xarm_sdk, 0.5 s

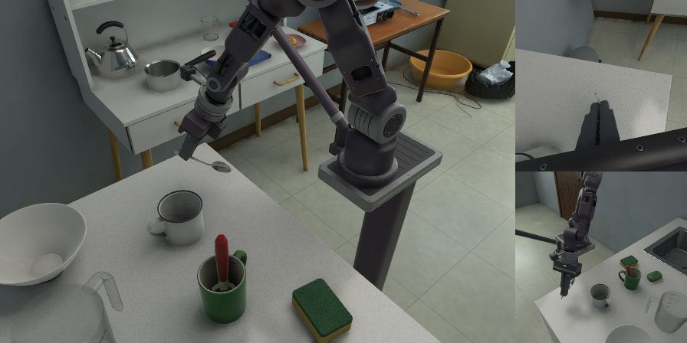R 390 -280 88, 24 -41 -88, -90 -44 -4, 2. Camera 722 407 669, -46 -60 -65, -78 62 -1
arm.set_servo_cartesian([389.8, -280.3, 88.0, -177.2, -28.3, -65.3])
arm.set_gripper_position(12)

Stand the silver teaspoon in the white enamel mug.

arm.set_servo_cartesian([428.2, -272.8, 177.1, -175.1, -49.5, -61.2])
arm.set_gripper_position(0)
